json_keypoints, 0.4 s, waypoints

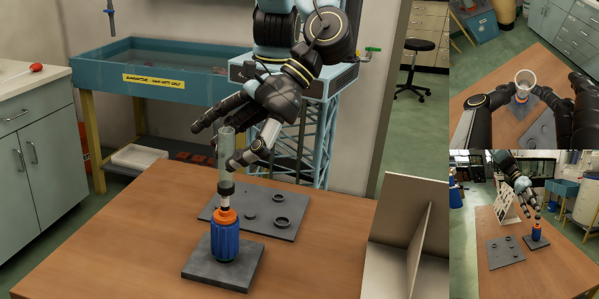R 743 266 1120, 58 -38 -72, -51 -86 4, 22, tips 0 -25 175, 30 95 177, 0 20 177, -30 99 175. Camera 1315 644 1477, -74 -50 -45, -56 83 0
{"arm": {"points": [672.9, 311.7, 1206.7, 753.7, 284.4, 1119.7, 732.1, 248.2, 1121.2], "thumb": [0.0, -25.1, 175.2], "index": [30.3, 94.7, 176.5], "middle": [0.0, 20.4, 177.0], "ring": [-30.3, 98.5, 175.3]}}

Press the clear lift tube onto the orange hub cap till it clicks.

{"arm": {"points": [671.6, 310.2, 1197.9, 749.7, 276.9, 1111.9, 735.5, 253.2, 1112.7], "thumb": [0.0, -1.7, 165.6], "index": [30.3, 94.7, 176.6], "middle": [0.0, -14.8, 160.0], "ring": [-30.3, 98.4, 175.4]}}
